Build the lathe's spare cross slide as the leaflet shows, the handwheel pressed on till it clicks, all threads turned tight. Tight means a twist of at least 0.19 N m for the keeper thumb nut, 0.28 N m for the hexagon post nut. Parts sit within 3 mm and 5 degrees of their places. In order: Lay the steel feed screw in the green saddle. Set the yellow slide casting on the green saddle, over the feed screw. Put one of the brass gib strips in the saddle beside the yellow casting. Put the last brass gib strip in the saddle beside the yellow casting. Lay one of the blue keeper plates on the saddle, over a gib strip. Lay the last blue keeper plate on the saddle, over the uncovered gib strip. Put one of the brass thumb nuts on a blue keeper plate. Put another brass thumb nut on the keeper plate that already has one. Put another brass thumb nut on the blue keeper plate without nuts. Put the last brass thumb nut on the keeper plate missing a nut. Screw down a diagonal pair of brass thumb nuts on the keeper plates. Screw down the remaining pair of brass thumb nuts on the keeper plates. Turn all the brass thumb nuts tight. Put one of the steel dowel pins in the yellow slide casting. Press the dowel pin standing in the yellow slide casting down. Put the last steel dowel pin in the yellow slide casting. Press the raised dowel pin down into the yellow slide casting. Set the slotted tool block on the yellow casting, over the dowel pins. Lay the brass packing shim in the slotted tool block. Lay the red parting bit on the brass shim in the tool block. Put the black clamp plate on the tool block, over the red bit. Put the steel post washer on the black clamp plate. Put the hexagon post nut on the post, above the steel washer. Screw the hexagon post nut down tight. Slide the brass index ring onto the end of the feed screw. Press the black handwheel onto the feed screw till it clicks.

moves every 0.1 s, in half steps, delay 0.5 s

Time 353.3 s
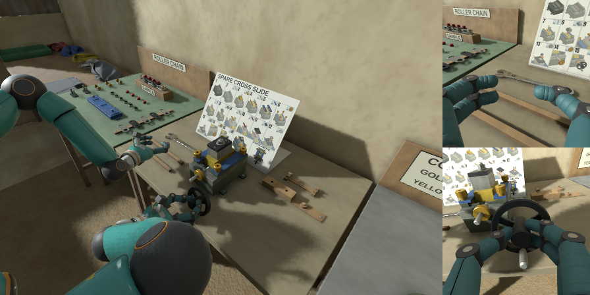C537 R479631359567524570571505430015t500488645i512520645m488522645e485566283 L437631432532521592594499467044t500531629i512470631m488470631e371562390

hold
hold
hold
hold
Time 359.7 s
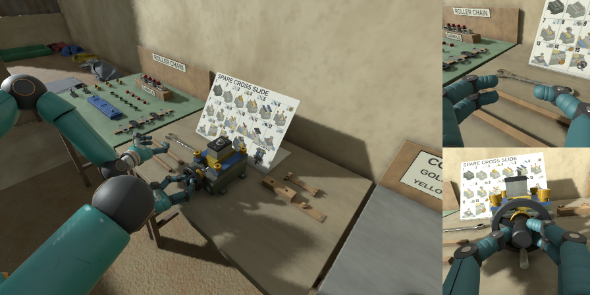C537 R472634384567499574574504433020t500487645i512523646m488525646e460573310 L437630432532521592594499467044t500531629i512470631m488470631e371562390

R501500502i500498501m500497500
Rm500495500
Rt500504499i500496499m500496499
Rt500512497i500491498m500492498
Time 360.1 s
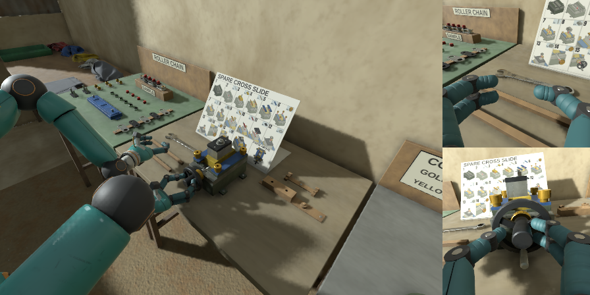C537 R472634384567500574574504433038t500475644i512529646m488532646e460573310 L437630432532521592594499467044t500531629i512470631m488470631e371562390

Rt500515496i500489497m500491498
Rt500494502i500502501m500501501
Rt500489503
R495500496m500504502e495498504
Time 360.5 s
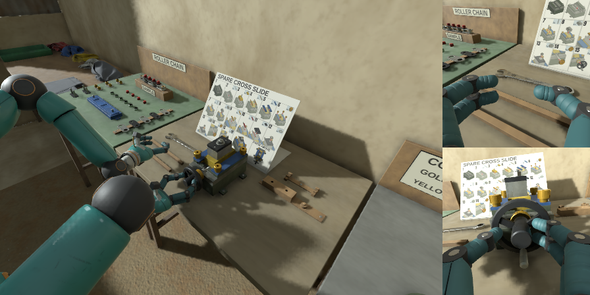C537 R472634384567500574574504433041t500472645i512530647m488529646e461573309 L437630432532521592594499467044t500531629i512470631m488470631e371562390

R482500481m500502501e494496505
R466500463e492496506
R451500446e483492507 Le502500499
R443500438e460482517
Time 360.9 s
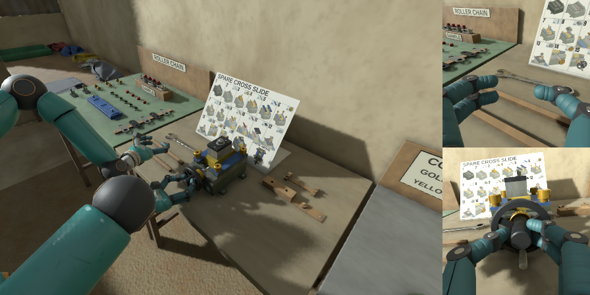C537 R472634384567500574574504433029t500479644i512524645m488526646e461573309 L437630432532521592594499467044t500531629i512470631m488470631e371562390

R446500443e440478523
R460498455500502497500e439480522
R478500474e461492514
R494500492e488496504
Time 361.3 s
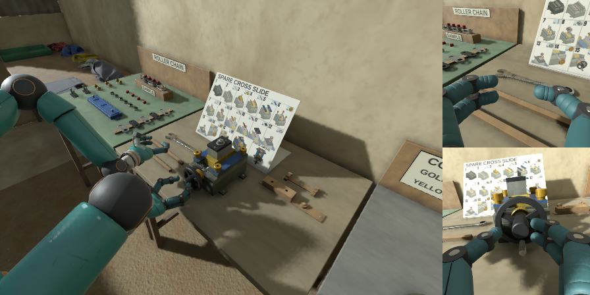C537 R467634378567500574574504433040t500471645i512528647m488528647e459572310 L437630432532521592594499467044t500531629i512470631m488470631e371562390

Re496498501
hold
hold
hold
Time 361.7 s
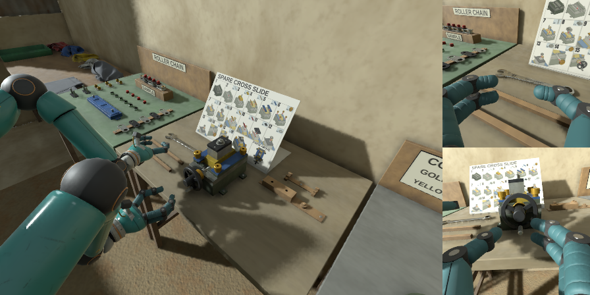C537 R456635367567499574574504433040t500471645i512528647m488528647e449568314 L437630432532521592594499467044t500531629i512470631m488470631e371562389

hold
hold
hold
hold
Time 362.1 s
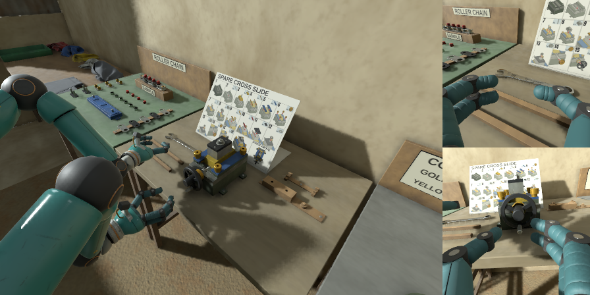C537 R456634367567499574574504433040t500471645i512528647m488528647e447567314 L437630432532521592594499467044t500531629i512470631m488470631e371562390

hold
hold
hold
hold
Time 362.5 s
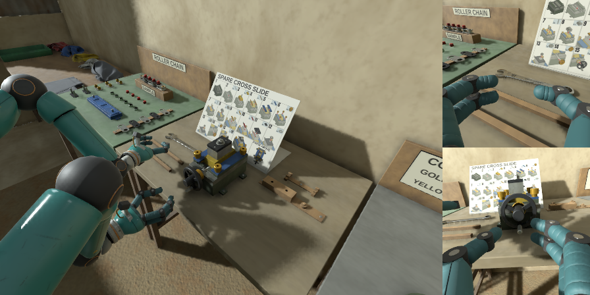C537 R456634367567499574574504433040t500471645i512528647m488528647e447567314 L437630432532521592594499467044t500531629i512470631m488470631e371562390

hold
hold
hold
hold
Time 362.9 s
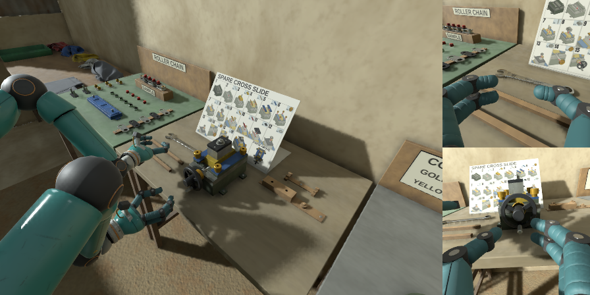C537 R456634367567499574574504433040t500471645i512528647m488528647e447567314 L437630432532521592594499467044t500531629i512470631m488470631e371562390

done
